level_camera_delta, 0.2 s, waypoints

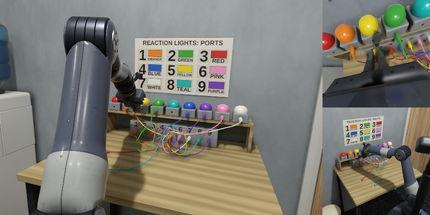R -103 199 936, 21 72 66, 95 0 -30, 12. Base. Camera 1175, 1 20 98, 100 -3 0

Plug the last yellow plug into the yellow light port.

R503500511501500500488 B500500500
